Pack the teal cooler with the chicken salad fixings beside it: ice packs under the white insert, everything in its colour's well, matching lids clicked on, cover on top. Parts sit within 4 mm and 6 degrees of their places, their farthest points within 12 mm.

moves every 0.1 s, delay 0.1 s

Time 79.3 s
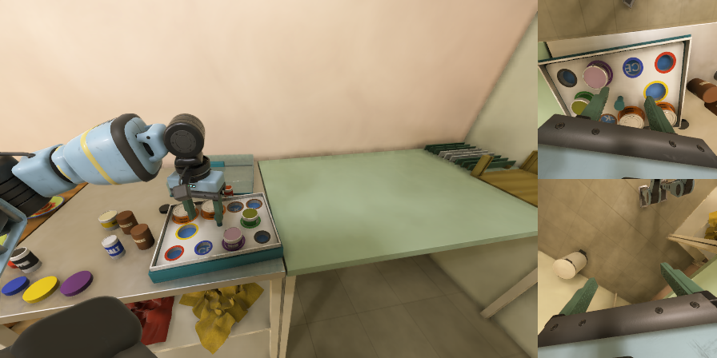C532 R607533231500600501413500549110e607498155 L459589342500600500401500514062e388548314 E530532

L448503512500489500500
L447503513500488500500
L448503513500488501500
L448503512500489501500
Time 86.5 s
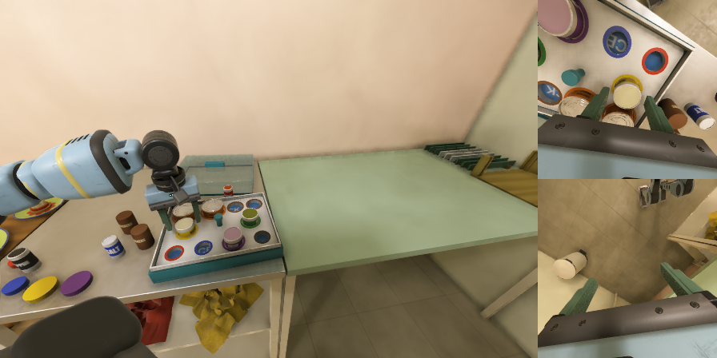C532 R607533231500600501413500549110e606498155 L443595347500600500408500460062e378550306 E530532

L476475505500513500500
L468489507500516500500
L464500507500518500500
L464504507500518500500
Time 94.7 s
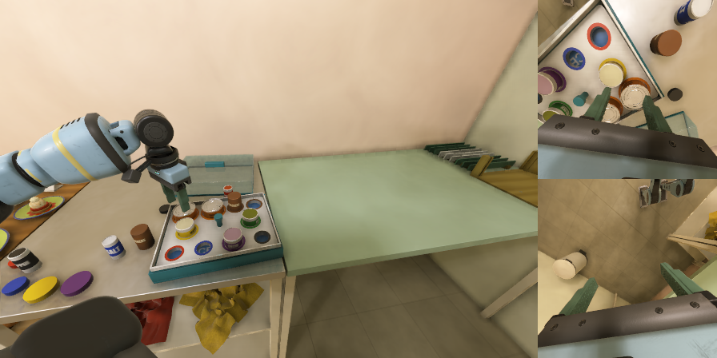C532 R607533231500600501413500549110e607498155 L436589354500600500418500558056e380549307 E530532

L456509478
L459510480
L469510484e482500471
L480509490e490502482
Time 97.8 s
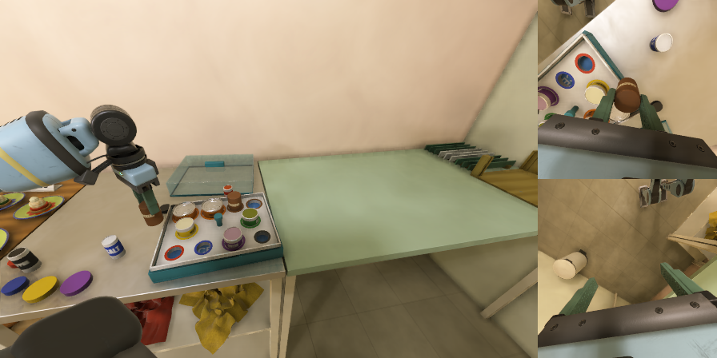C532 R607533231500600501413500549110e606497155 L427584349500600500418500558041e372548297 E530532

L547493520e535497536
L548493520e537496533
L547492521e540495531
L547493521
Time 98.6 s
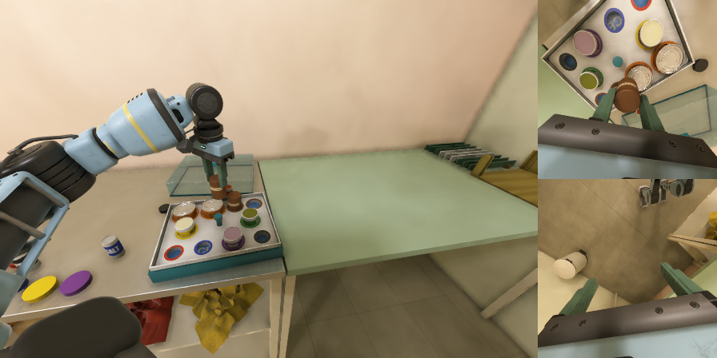C532 R607532231500600501413500549110e606497155 L470576368500600499418500558041e413544327 E530532

L543505518e543487511
L536516516e535497507
L523529511e520508504
L511538505
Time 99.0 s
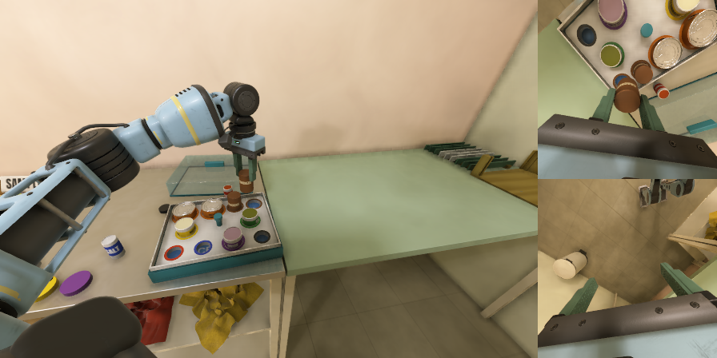C532 R607533231500600501413500549110e606497155 L488580375500600500418500558041e428543331 E530532

L502530502
L500517501
L500506500
hold
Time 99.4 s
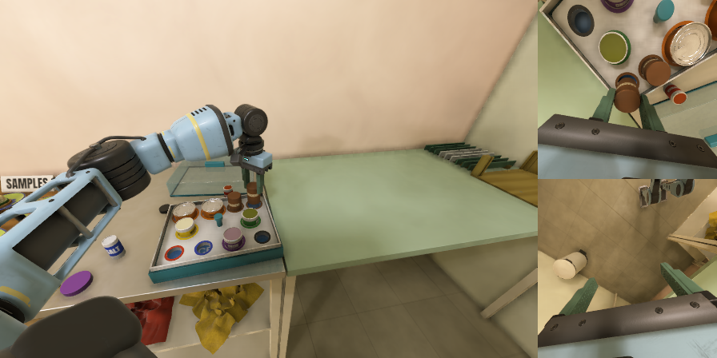C532 R607533231500600501413500549110e607498155 L490591376500600500418500558041e428547331 E530532

hold
hold
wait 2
L499506500
L499512500
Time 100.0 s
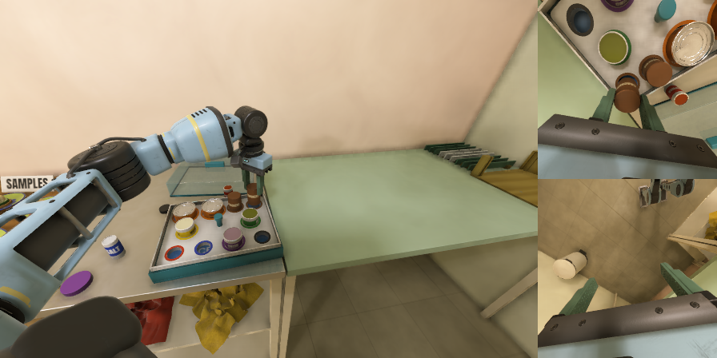C532 R607533231500600501413500549110e606498155 L490591376500600500418500558041e428547331 E530532

L499514500
L500512500
L500507500
hold
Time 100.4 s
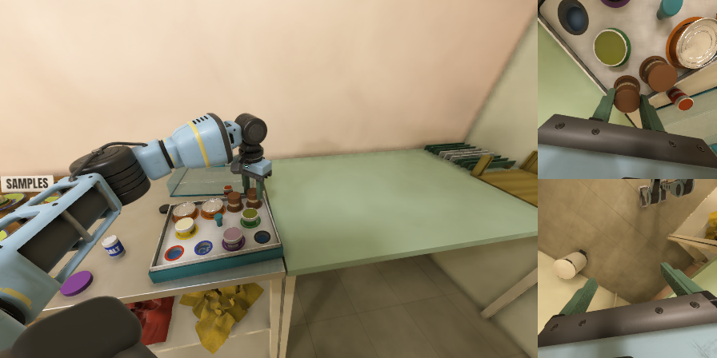C532 R607533231500600501413500549110e607498155 L489597376500600500418500558041e427550331 E530532

L500500500
hold
L500500500499500500515
hold
hold
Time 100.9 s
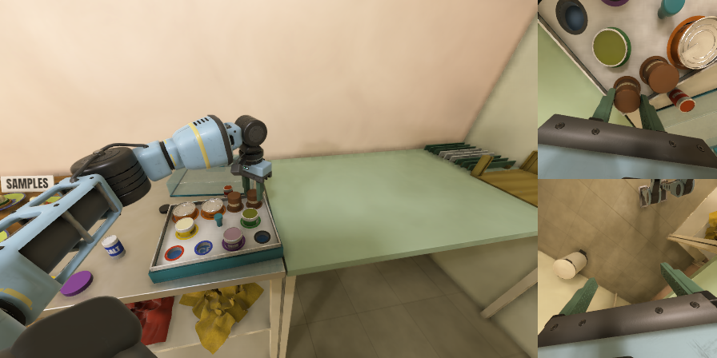C532 R607533231500600501413500549110e606498155 L489597376500600499418500558055e427550331 E530532

hold
L500498500
L500488500
L497476498
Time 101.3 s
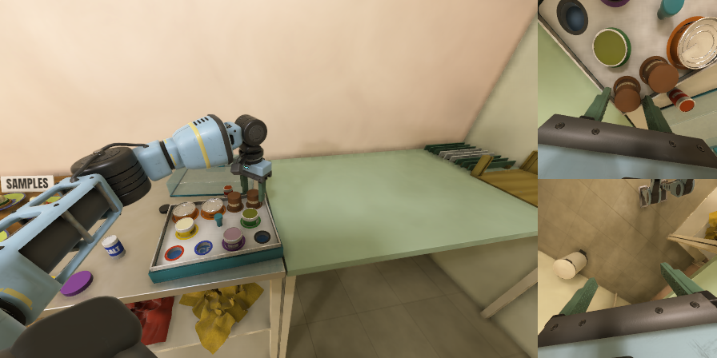C532 R607533231500600501413500549110e607498155 L489595376500600499418500558056e427549331 E530532

L483470492
L467472485e464488492
L455484480e453493488
L450496477500500500500e448502483
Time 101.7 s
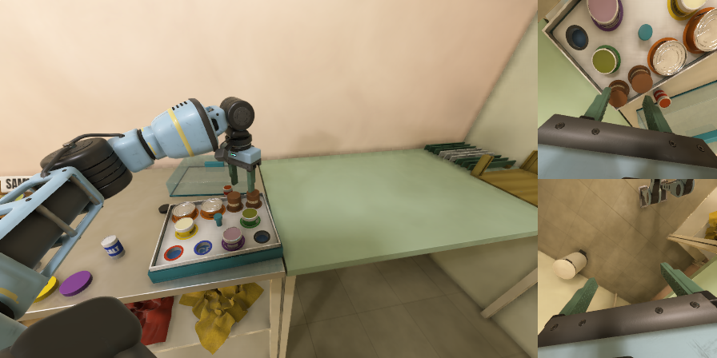C532 R607533231500600501413500549110e606497155 L480584372500600500418500558056e420545329 E530532

L449502477e448504479
L449503477e450503475
L449504476
L449504476
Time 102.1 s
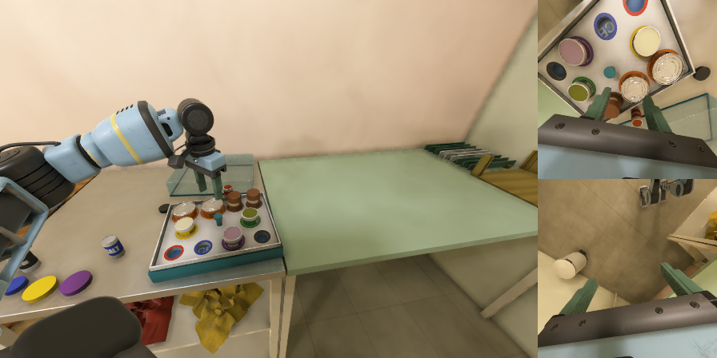C532 R607533231500600501413500549110e606498155 L458585362500600500418500558056e397546320 E530532

L449505476
L449504476
L449504476
L449505477
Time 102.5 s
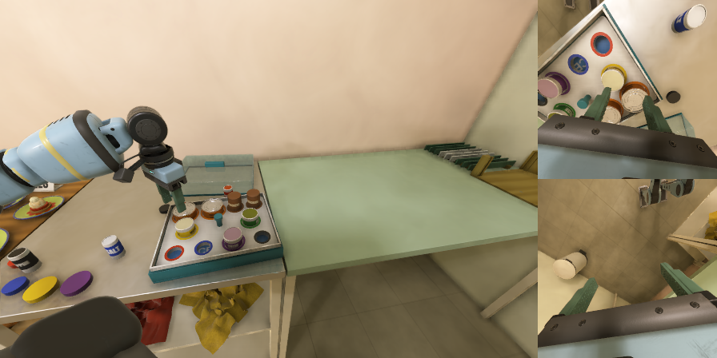C532 R607533231500600501413500549110e607498155 L432587350500600500418500558056e374548301 E530532

L450506477
L450507477e472502454
L451509477e477504454
L454512479
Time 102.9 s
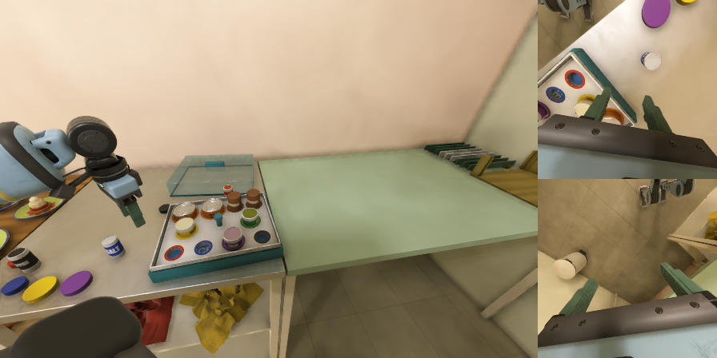C532 R607533231500600501413500549110e606497155 L413589341500600500418501558056e365548286 E530532

L466514484
L479515490
L491510496
hold
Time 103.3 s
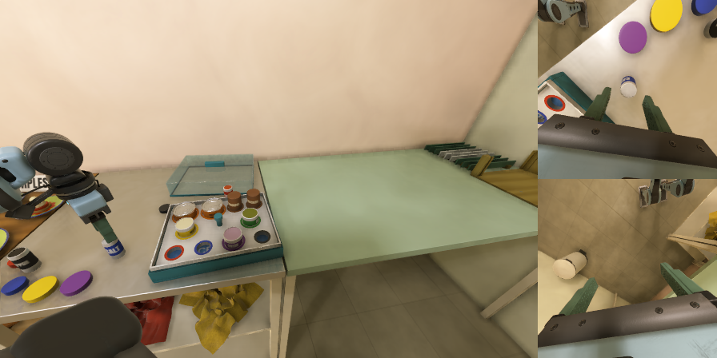C532 R607533231500600501413500549110e606497155 L400596335500600500418501558056e359548270 E530532

L500500500
hold
hold
L500510501500500500490
L500519501
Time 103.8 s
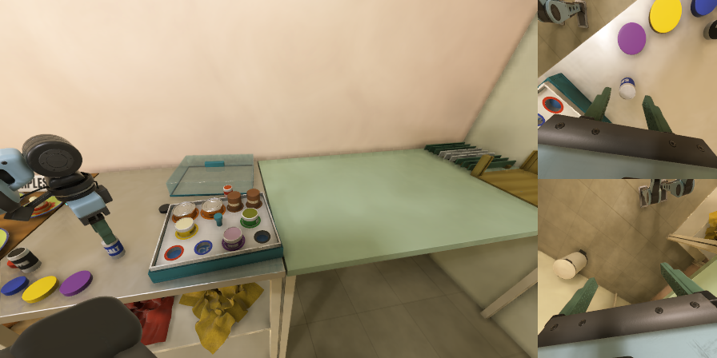C532 R607533231500600501413500549110e606497155 L400596335500600500418500558056e359548270 E530532

L500519500
L500515500
L500508500
hold
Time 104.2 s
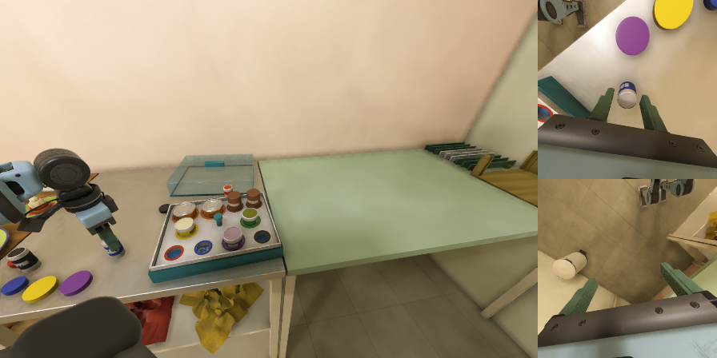C532 R607533231500600501413500549110e606497155 L400604335500600499418500558046e359548270 E530532

L500500500
hold
L500500500500500500482
hold
hold
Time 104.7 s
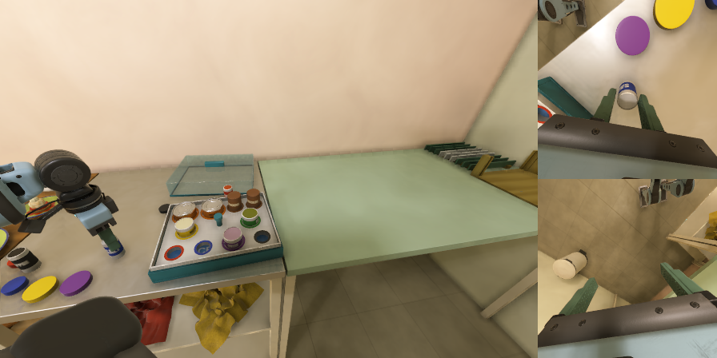C532 R607533231500600501413500549110e606497155 L400604335500600500418500558031e359548269 E530532

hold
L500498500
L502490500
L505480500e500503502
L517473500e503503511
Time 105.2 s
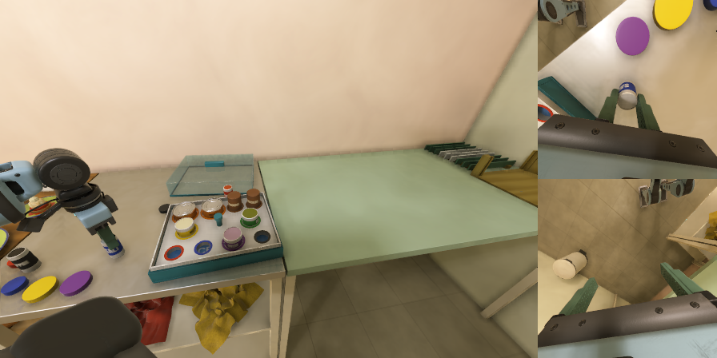C532 R607533231500600501413500549110e606497155 L400602335500600500418500558031e359548270 E530532

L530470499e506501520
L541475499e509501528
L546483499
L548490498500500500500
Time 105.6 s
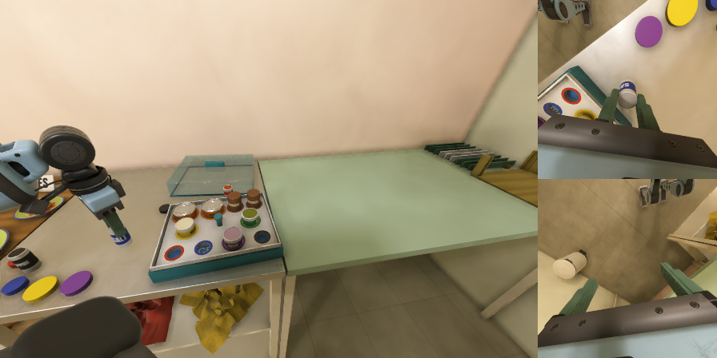C532 R607533231500600501413500549110e606497155 L414590335500600500418500558028e363549282 E530532

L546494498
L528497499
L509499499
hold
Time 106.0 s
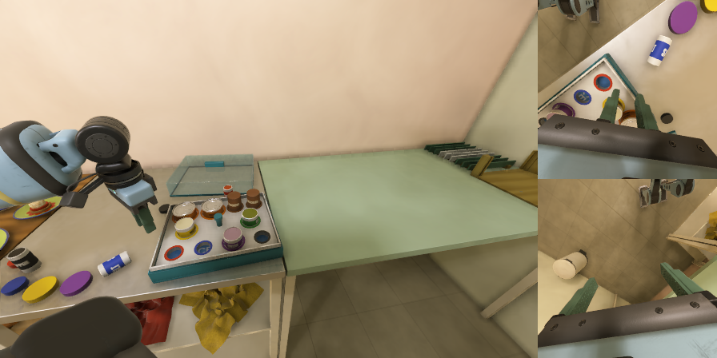C532 R607533231500600501413500549110e606497155 L429587334500600500418500558028e367548291 E530532

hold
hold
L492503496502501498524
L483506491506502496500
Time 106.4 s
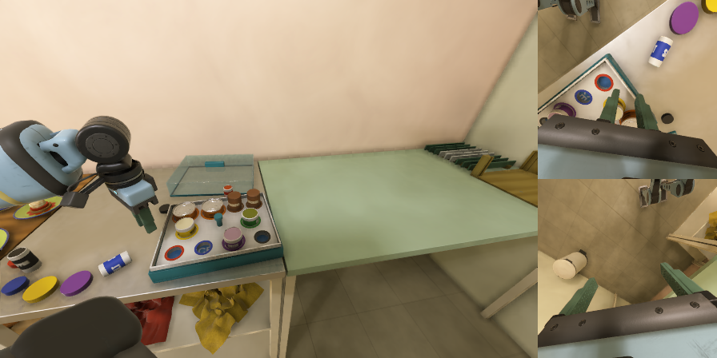C532 R607533231500600501413500549110e606497155 L430587334500600500418500558028e367548290 E530532

L477507488510502492500
L476508488512503489500
L475508488514504488500
L475508488514504488500e488512427
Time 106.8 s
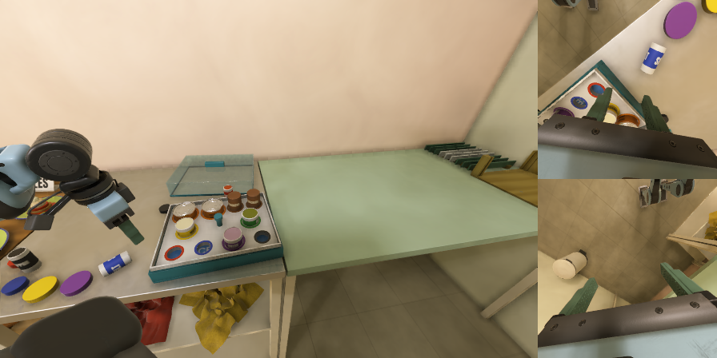C532 R607533231500600501413500549110e607498155 L421590329511599513420501560052e359549270 E530532

L475509488514504488500e495520428
L475510488515504488500
L476511488515504488500
L477512488514504489500
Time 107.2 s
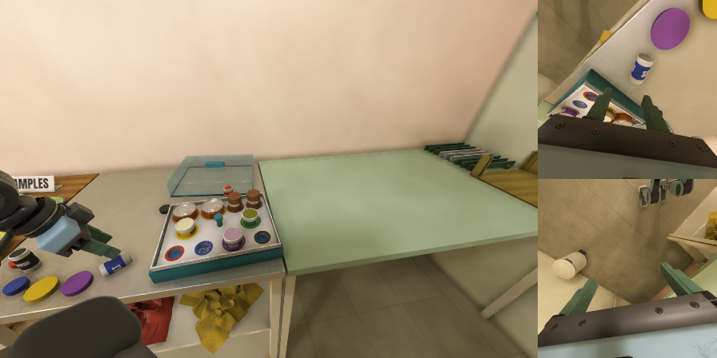C532 R607533231500600501413500549110e607498155 L410595324530590532425502566052e357556239 E530532

L481514490510503491500e515527458
L486516492507503494500e511512471
L489515494505502496500e504483479
L492511496e500479489
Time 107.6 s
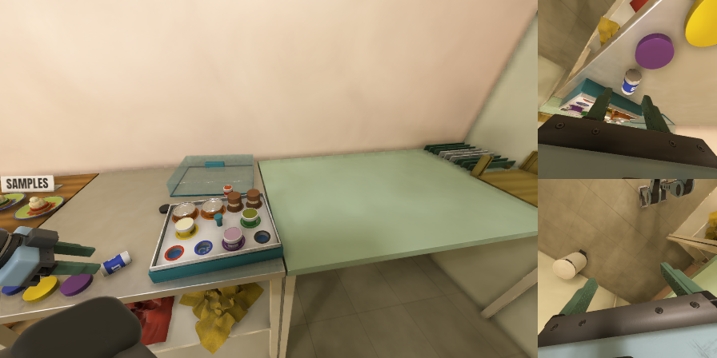C532 R607533231500600501413500549110e607498155 L402600320543578545428501569052e362565220 E530532

L496507498e500491497
Le499499500
hold
hold
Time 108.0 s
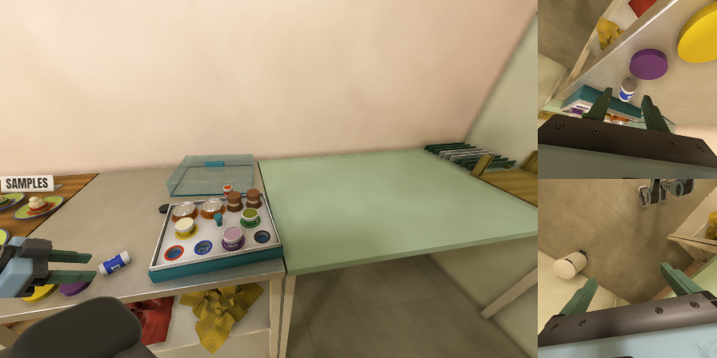C532 R607533231500600501413500549110e606497155 L399603319545577546428500570052e362560217 E530532

hold
hold
L503506504
L506513508500499500500
L509516510e494493513
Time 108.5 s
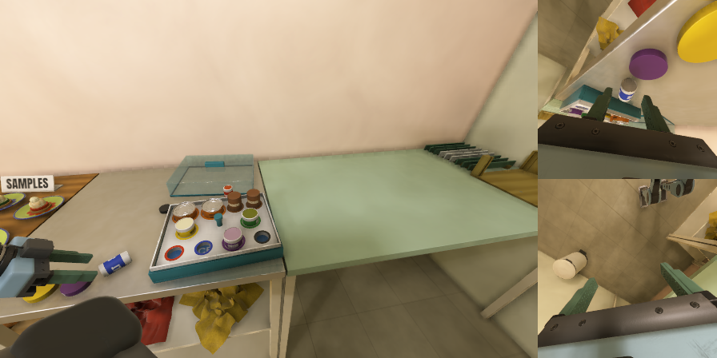C532 R607533231500600501413500549110e606498155 L400604319545577546428500570052e362560218 E530532

L509516510e493487516
L507513508e494490513
L504508505
L502504503
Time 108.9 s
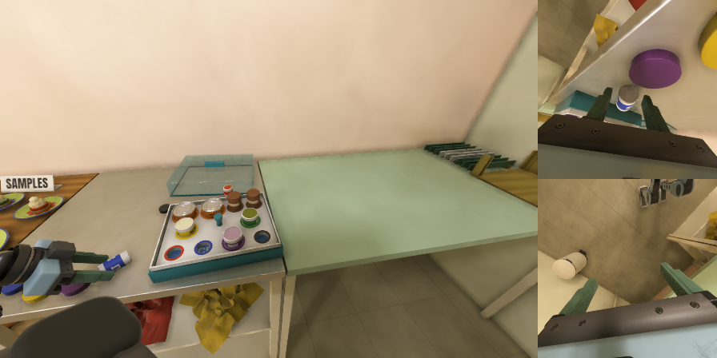C532 R607533231500600501413500549110e607498155 L403611323544577546428500569052e360557224 E530532

hold
hold
hold
L500500499500500500476
hold
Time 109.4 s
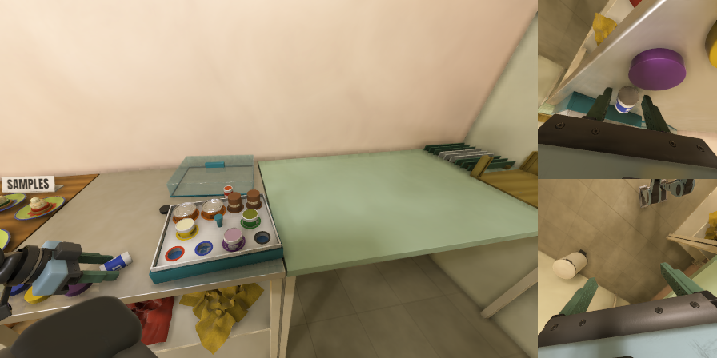C532 R607534231500600501413500549110e607498155 L404613324544577546428500569052e359557225 E530532

L500500500
hold
hold
hold
